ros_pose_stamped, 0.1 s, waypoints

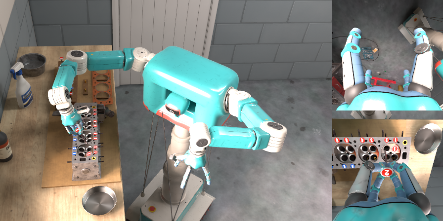R 516 -262 245, -15 24 -96, 99 -4 -16, 1, tips 0 -9 121, 6 0 122, 0 5 121, -7 0 122. L 461 279 311, 0 0 -100, 0 -100 0, 126, tips 0 73 123, 73 0 123, 0 -73 123, -73 0 123. Base. Camera 1300 597 1441, -64 -36 -68, -54 84 8
right_pose: {position: {x: 0.5158, y: -0.2623, z: 0.2445}, orientation: {x: -0.722, y: -0.677, z: -0.027, w: 0.139}}
right_gripper: {position: 0.0006}
right_thumb: {thumb_x: 0.0000, thumb_y: -0.0094, thumb_z: 0.1212}
right_index: {index_x: 0.0056, index_y: 0.0000, index_z: 0.1222}
right_middle: {middle_x: 0.0000, middle_y: 0.0046, middle_z: 0.1213}
right_ring: {ring_x: -0.0072, ring_y: 0.0000, ring_z: 0.1221}
left_pose: {position: {x: 0.4613, y: 0.2788, z: 0.3108}, orientation: {x: 1.000, y: 0.001, z: -0.001, w: 0.001}}
left_gripper: {position: 0.1261}
left_thumb: {thumb_x: 0.0000, thumb_y: 0.0727, thumb_z: 0.1231}
left_index: {index_x: 0.0728, index_y: 0.0000, index_z: 0.1231}
left_middle: {middle_x: 0.0000, middle_y: -0.0728, middle_z: 0.1231}
left_ring: {ring_x: -0.0728, ring_y: 0.0000, ring_z: 0.1231}
base: {forward: 0.0000, left: 0.0000, turn_left: 0.000}

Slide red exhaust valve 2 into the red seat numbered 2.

right_pose: {position: {x: 0.5143, y: -0.2568, z: 0.2323}, orientation: {x: -0.722, y: -0.677, z: -0.030, w: 0.137}}
right_gripper: {position: 0.0000}
right_thumb: {thumb_x: 0.0000, thumb_y: 0.0029, thumb_z: 0.1137}
right_index: {index_x: -0.0163, index_y: 0.0000, index_z: 0.1062}
right_middle: {middle_x: 0.0000, middle_y: -0.0173, middle_z: 0.1053}
right_ring: {ring_x: 0.0148, ring_y: 0.0000, ring_z: 0.1071}
left_pose: {position: {x: 0.4599, y: 0.2778, z: 0.3116}, orientation: {x: 1.000, y: 0.001, z: -0.001, w: 0.000}}
base: {forward: -0.0002, left: 0.0000, turn_left: 0.000}
